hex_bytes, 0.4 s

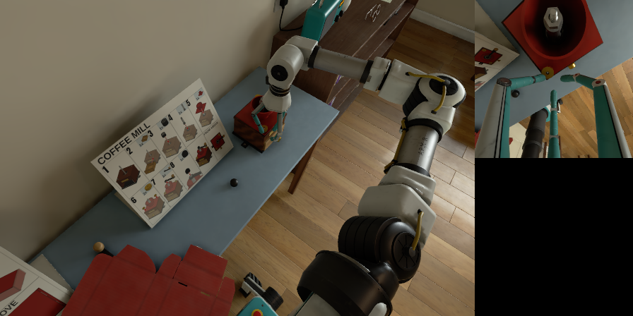R 137 793 598, -1 100 -1, 97 1 -25, 35, tips 0 -26 200, 19 12 199, -20 11 199. Base. Camera 919, 2 85 53, 100 -3 0

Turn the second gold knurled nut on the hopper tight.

84356B80D80A80FCD7CEB80080E7FC8387FB8058008008007F97F67FA
